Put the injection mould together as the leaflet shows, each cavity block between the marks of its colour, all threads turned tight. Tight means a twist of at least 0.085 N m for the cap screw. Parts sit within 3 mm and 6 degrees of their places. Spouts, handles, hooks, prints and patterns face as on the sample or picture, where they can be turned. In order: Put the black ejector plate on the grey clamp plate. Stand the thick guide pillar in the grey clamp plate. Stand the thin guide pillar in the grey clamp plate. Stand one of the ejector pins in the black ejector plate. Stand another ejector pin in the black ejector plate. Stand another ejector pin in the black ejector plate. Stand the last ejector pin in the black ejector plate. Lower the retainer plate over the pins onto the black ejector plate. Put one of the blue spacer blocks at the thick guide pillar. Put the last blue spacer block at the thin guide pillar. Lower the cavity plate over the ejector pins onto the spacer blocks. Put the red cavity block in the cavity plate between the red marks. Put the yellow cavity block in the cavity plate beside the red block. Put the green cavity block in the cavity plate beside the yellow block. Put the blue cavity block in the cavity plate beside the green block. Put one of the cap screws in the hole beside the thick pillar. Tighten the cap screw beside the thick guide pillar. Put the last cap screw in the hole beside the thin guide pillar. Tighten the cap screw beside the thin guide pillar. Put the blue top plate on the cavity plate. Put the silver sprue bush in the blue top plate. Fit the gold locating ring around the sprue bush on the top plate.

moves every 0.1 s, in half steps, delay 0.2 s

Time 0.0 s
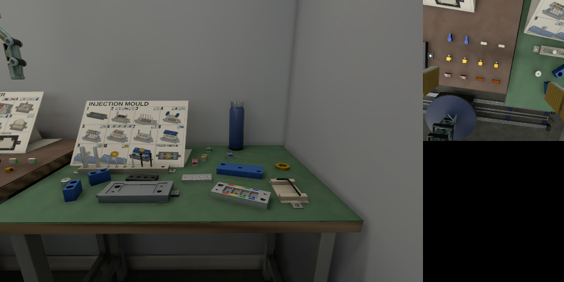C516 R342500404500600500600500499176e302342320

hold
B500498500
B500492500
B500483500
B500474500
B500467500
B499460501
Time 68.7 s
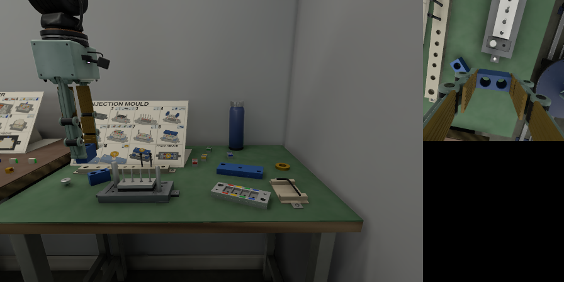C516 R423540380498600500505500400057e409349331

R543508499501508496500
R518506500501504496500
R504502499
hold
hold
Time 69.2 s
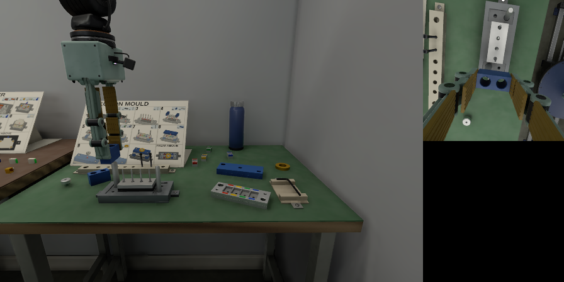C516 R434541380500600500498500400057e415351331

R500508500
R500516500
R500522500
R500524500
R500538500
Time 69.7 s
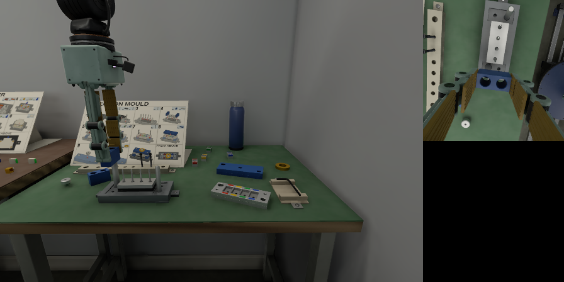C516 R434545380500600500499500400057e416353333

R500554500
R500564500
R500560500
R500544500502500498500
R500526500
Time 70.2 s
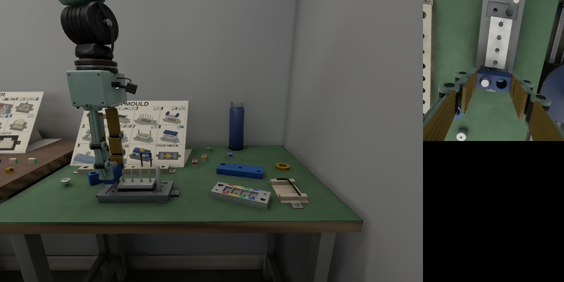C516 R434557380500600499499499400057e419361341

R500512498
R500510500
hold
hold
R500504500500500500510
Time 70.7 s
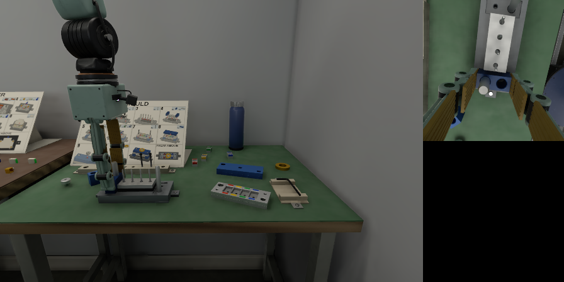C516 R434563380501600500499500400057e420366346

R500502500500500500507
R500502500500500500500
hold
hold
hold
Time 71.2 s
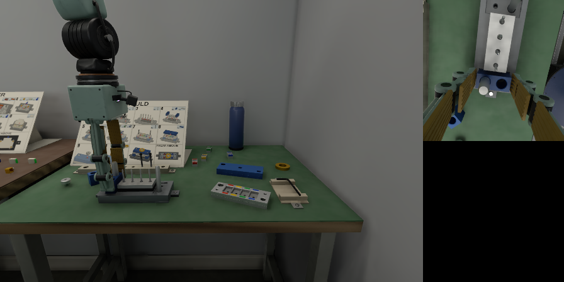C516 R434563380500600500498500400064e420366346

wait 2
R500492500
R500482500
R500464500
R500452500
R500442500
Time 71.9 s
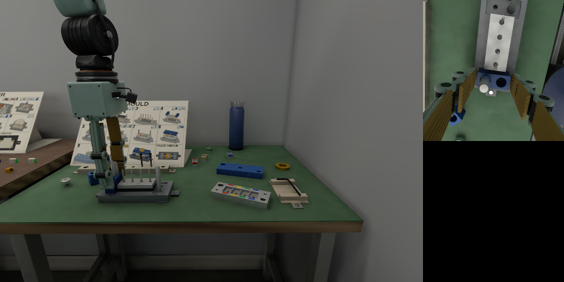C516 R434560380500600500498500400064e420365344

R498442500500502500500
R492454510500512500500
R482470518498526500500
R467492534498534500500
R455504545498538500506
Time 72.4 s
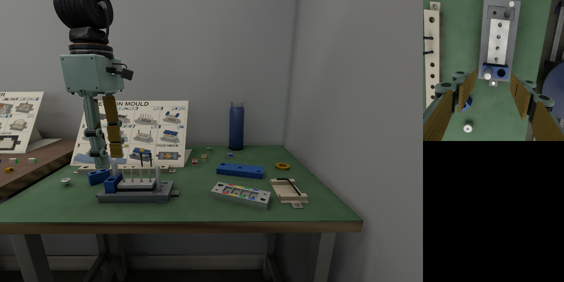C516 R432546382501600500489500401064e414354335

R446514551500538500500
R446522551500538502500
R447528549502540502500
R453536545502540502500
R461540537502538502500
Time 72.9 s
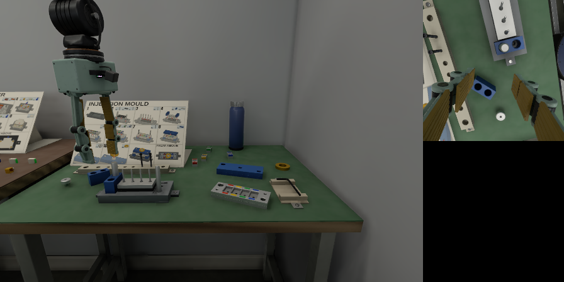C516 R420549393501600499458499409070e407358342

R473540526502538502500
R485532514502536502500
R493522506502530502500
R498510500504518501500
hold
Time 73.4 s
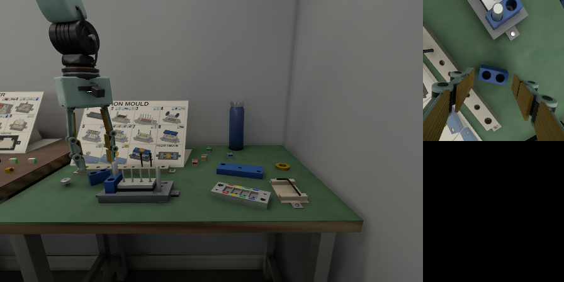C516 R412559400500600499428499431070e402368353

hold
hold
R502508500
R502518500
R500532502
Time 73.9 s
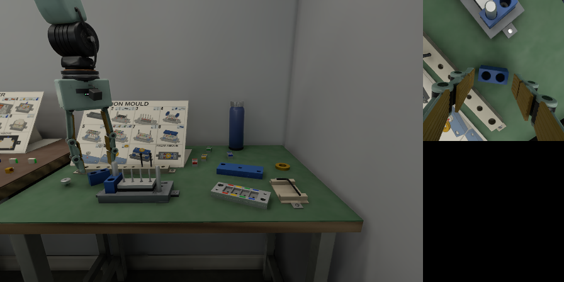C516 R412560400500600500426500433070e402368353

R500540500
R500534500
R500518500500500500500
hold
hold
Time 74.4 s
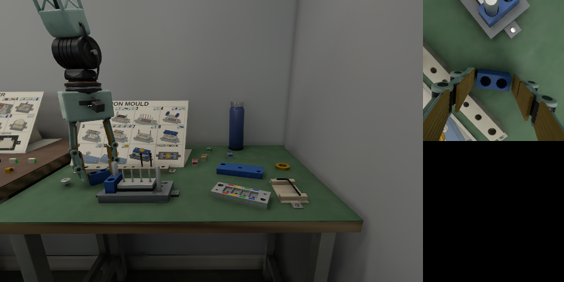C516 R412568400500600500426500433070e403374357

hold
R500500500500500500484
hold
hold
hold
hold
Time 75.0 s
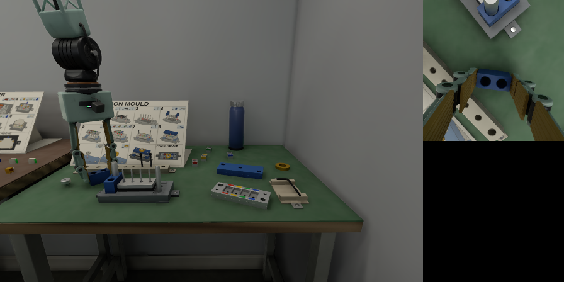C516 R412568400500600500426500433057e403374357

hold
R500500500500500500495
hold
hold
R500486500500494500500
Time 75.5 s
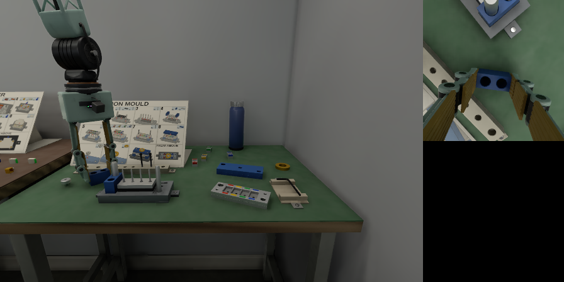C516 R412568400500600500426500433057e403374357

R502466500500486500500
R509436496500478500500
R523412491500472500500
R541406483498470500500
R558414477498468500500
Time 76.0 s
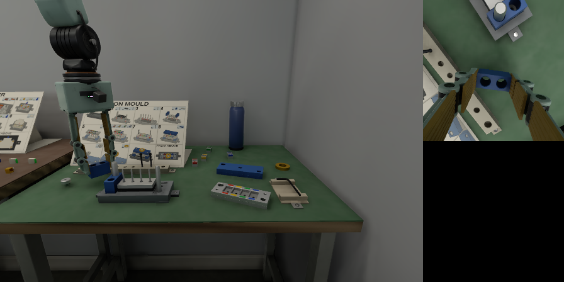C516 R414559400500600500435500424057e403369353

R576432471498468500500
R587446466498470500500
R595462465500470498500
R598474462500468498500
R602486461500468498500
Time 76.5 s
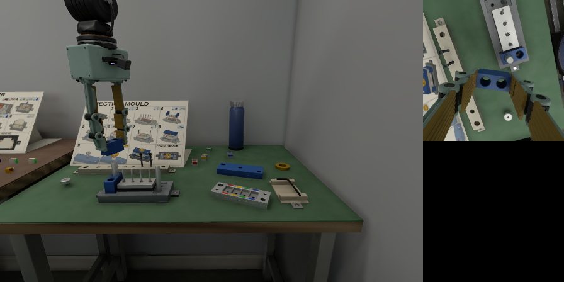C516 R434539391499600500462500407057e414353334

R602496461497470497500
R598508462497470497500
R588514464499470496500
R566518473499476496500
R537516484499482496500
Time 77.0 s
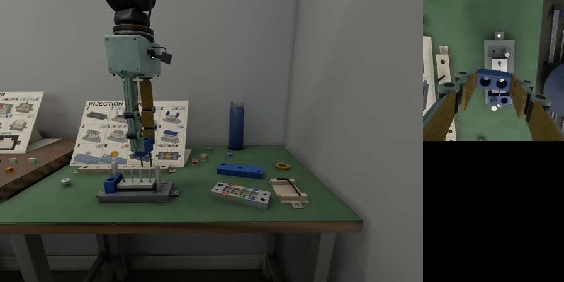C516 R460539381499600500490500400057e430354327

R515512495
hold
hold
hold
R500506500
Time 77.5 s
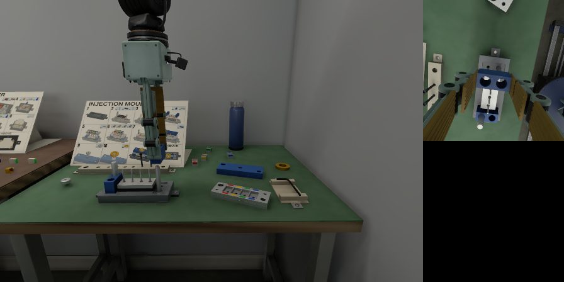C516 R465542379500600500498500400057e434356328

R500516500
R500522500
R498524500
R500538500
R500556500
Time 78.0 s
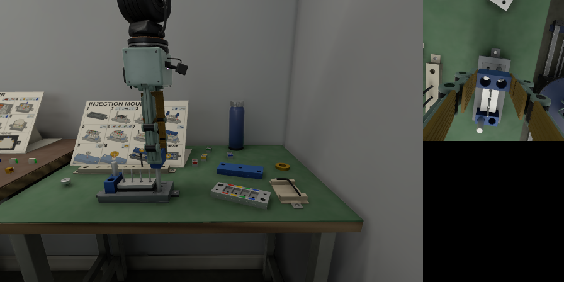C516 R465546379500600499498499400057e435358330

R500564500
R500560498
R500542498
R500526500
R500512500
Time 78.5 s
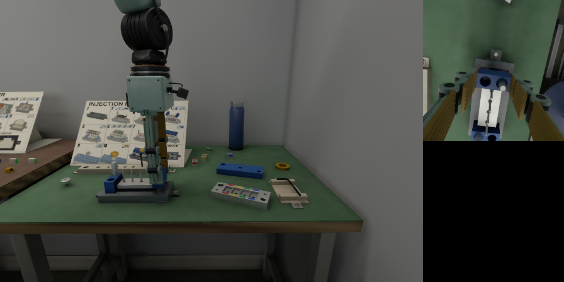C516 R465560379500600499498499400057e439367337

R500510500
R500506500
hold
hold
hold
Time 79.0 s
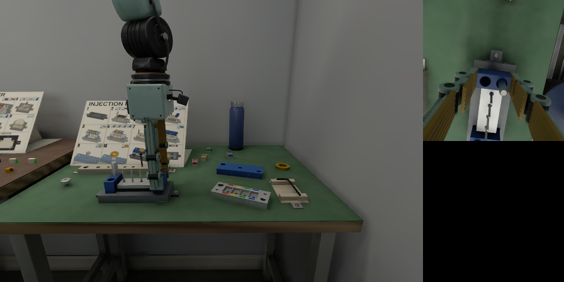C516 R465563379500600500498500400057e441370339

R500504500500500500510
R500502500500500500507
hold
hold
hold
hold
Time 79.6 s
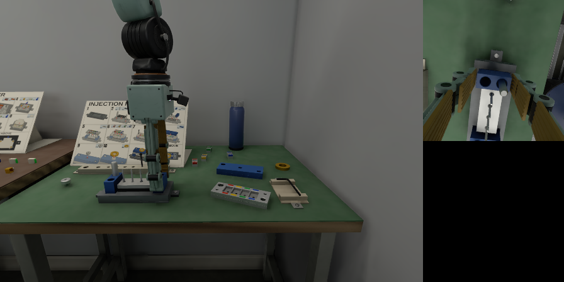C516 R465563379500600500498500400064e441370339

hold
R500484500
R500466500
R500440500
R502426500
R512430497500502500500
